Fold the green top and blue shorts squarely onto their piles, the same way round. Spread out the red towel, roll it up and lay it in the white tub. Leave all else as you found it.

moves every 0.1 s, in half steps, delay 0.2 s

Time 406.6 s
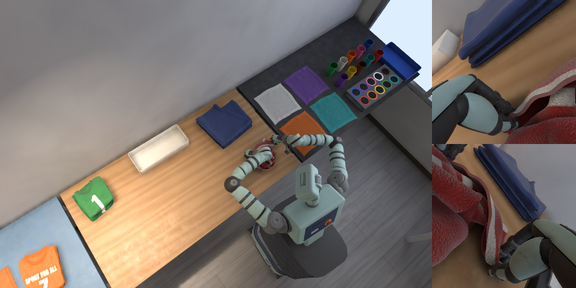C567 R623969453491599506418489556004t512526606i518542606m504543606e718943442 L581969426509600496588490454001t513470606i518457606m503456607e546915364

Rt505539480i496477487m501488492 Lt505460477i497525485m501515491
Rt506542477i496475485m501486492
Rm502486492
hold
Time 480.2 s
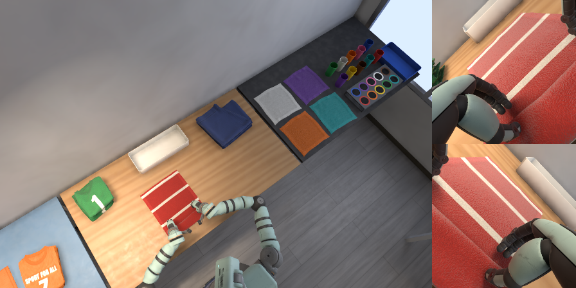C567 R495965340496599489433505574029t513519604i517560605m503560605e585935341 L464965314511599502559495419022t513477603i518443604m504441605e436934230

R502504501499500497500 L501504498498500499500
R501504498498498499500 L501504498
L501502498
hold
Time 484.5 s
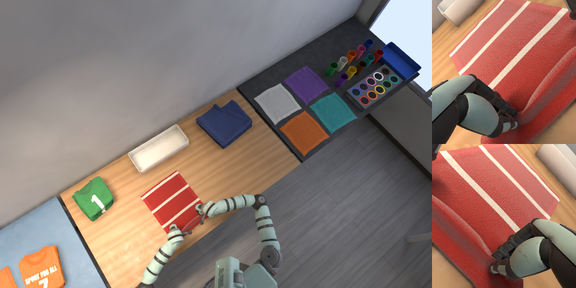C567 R503962332512595471433529568000t512530606i518543605m503542607e586929342 L470962305526595483554471421000t513470605i518458605m504460606e435928230

R511494488491498491500 L510494485488502492500
R511496488488498492500e491504500 L509498487488502489500
R509498487487498491500e489506499 L510500489488502489500
R510502489488498489500 L510500489488502489500
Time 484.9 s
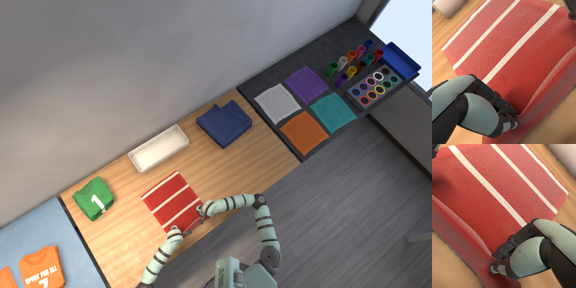C567 R505962329519592464435539565000t512530606i518543605m503542607e585926342 L473961303531592475551462423000t512470605i518458605m504460606e436925231

R510500489488498489500 L509500487487502491500
R511500488488498489500 L509502487487502491500
R511500488488498489500 L508502488488502489500
R510502489488498489500 L508500488489502490500
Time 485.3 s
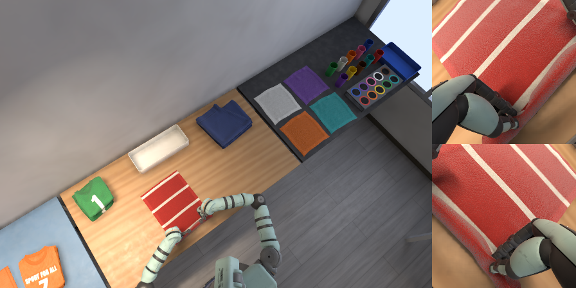C567 R507962327526586456438550560000t512530606i518542605m503541606e584926342 L475962300538586466547450427000t512470605i518458605m504460606e436925231

R506500492490498493500 L507500490490502493500
R504498496
hold
hold
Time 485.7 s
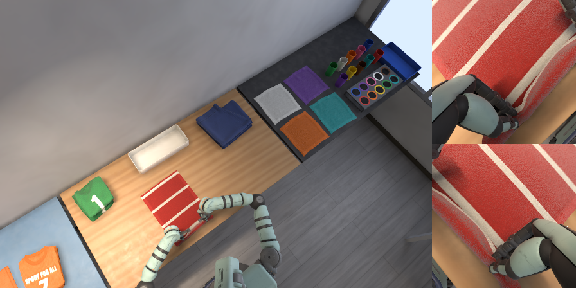C567 R509963324533579449441559554000t512530606i518542605m503541606e582925342 L477962298543580458542441431000t512470605i518458605m504460606e436925232

hold
R501500498497498496500 L500500496496500498500
R501502498495498493500 L502504496494500495500
R501504498495498493500 L502504496494500495500
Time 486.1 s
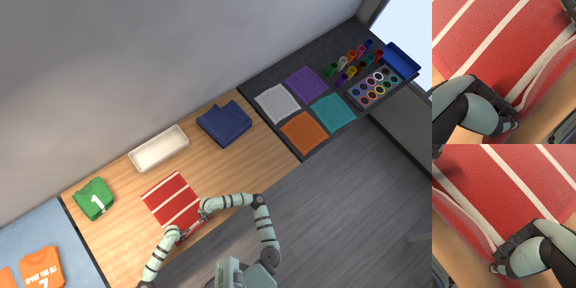C567 R509963324533579449441560554000t512530606i518542605m503541606e583925342 L477963298543579457541440431000t512470605i518458605m504460606e436924232

R503504499494498495500 L502504496494500495500e506514510
R503504499494498495500 L502504496492500494500
R501504498492496494500 L502504496492500494500
R501504498493496492500 L502504496492500494500
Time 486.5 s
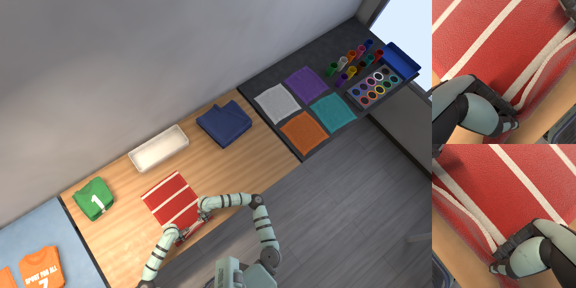C567 R509964324538575445443566550000t512530606i518542605m503541606e581925342 L477964297547575453539435435000t512470605i518458605m504460606e437926233

R503504499495498493500 L502506496493500496500
R500504500496498496500 L501504498493500496500
R499504502496498496500 L499504502496500496500
R499504502496500496500 L497504501496500496500
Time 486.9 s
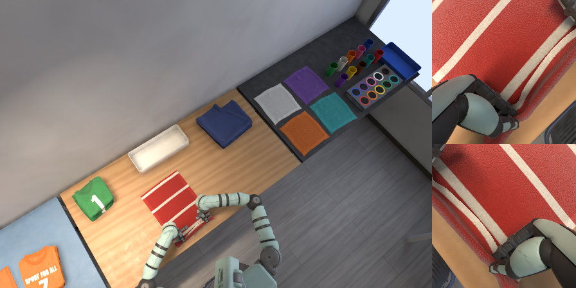C567 R509965324543570443446571545000t512530606i518542605m503541606e578926341 L477966297550570448536429439000t512470605i518458605m504460606e438927234

R498504504496500496500 L497504501495500497500
R498502504 L496502503
R498500504 L496498503
R498498504 L496498503
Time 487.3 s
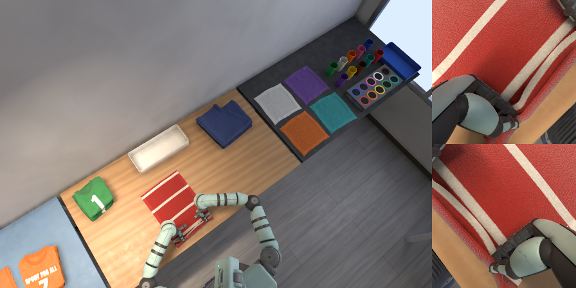C567 R509967325546566440448574543000t512530606i518542605m503541606e576926340 L477967298552566446534426442000t512470605i518458605m504460606e439927236

R497496505 L496498504
R497498505 L496498504
R497498505 L496498503
R498498504 L496498503
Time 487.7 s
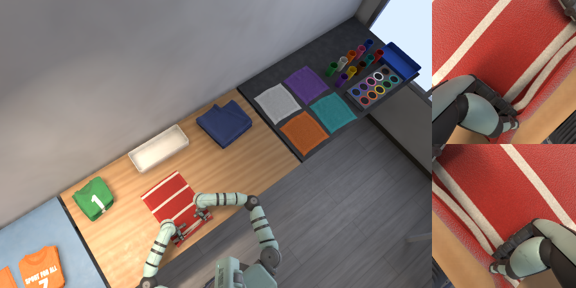C567 R508967326546566440448574543000t512530606i518542605m503541606e575926340 L476967299552566446534426442000t512470605i518458605m504460606e439927237

R498498504 L496496503
L499496502
R500496500
hold
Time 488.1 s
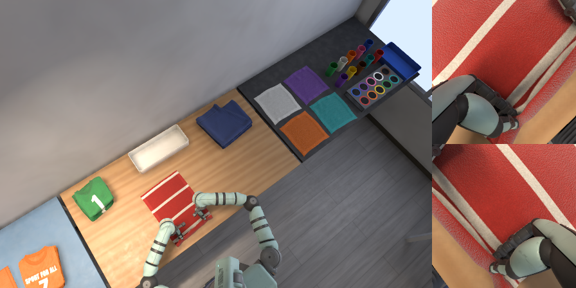C567 R507967327546566440448574543000t512530606i518542605m503541606e574927340 L475967300552566446534426442000t512470605i518458605m504460606e439927237

hold
hold
R503496499501500503500 L501496498502500501500t505462479
R504494497511502510500t505535481i498481489m501489493 L501492498512500508500t504467483i497521488m501509493
R504490497522502518500t502515493i499497497m500504498 L504488497520498517500t502486494i499502498m500496498
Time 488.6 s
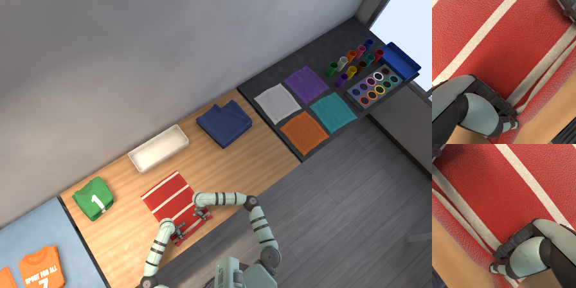C567 R507967327546566441448574543000t512530606i518542605m503541606e574927340 L475967300552567446534426442000t512470605i518458605m504460606e440927238

R503488499525504522500t501493498i500517501m500515499e529516505 L502490496525498522500t500508499i500485500m500479501
R500490500524504523500t501485499i500517500m500517499 L498492499528496521500t500515500i500480500m500478501
R497494501526504524500t501482500i500519499m500517499 L499494502528496521500t500518501i500480499m501482500
R497496501526504524500t500488501i500510500m500511500 L499496502528496521500t500510500i500489499m501493499e492518485
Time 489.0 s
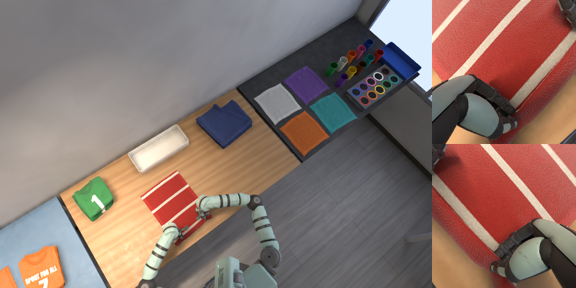C567 R507966327534580451440559554008t513530604i518551606m503550605e579928341 L475966300543580458544441432009t513471604i518451605m503448606e437927234

R500496500524504523500t500496500i500504500m500505500 L499496502528496521500t500503500i500497500
R499496502524504523500 L497496501528496521500
R498496504526504524500t500501500i500499500 L497496501528496521500
R498498504524502523500 L496498503526496520500
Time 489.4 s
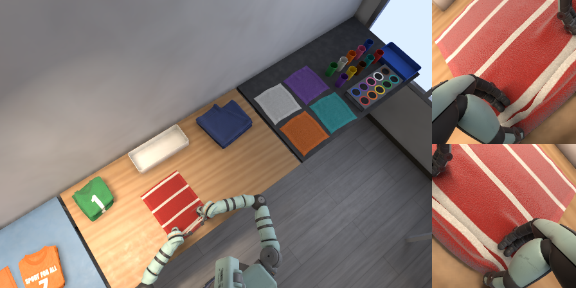C567 R505966329517593467433535566036t513515604i518564605m503563605e585931342 L473966302530593478554465423035t513484604i518437605m504437605e435929230

R496498504518502518500 L496498504520498514500
R495498506512502513500 L496498507512500511500
R495498506507502508500 L494498508510500507500
R494498508504500504500 L495498506
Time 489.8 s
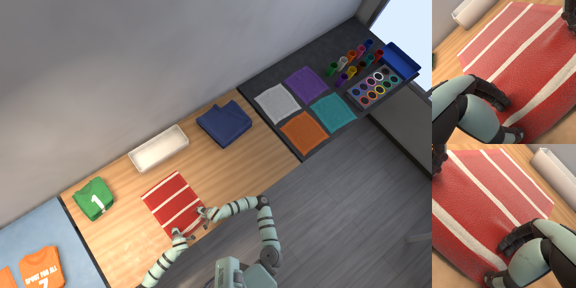C567 R504966331500599483431512571035t513516604i518563605m503563605e591935342 L472966304517599496559487420035t513484604i518437605m504437605e434931227

R493498505504500502500 L495498506502498501500
R493498505 L494498508
R494498508 L494498508
R494496508 L495498506
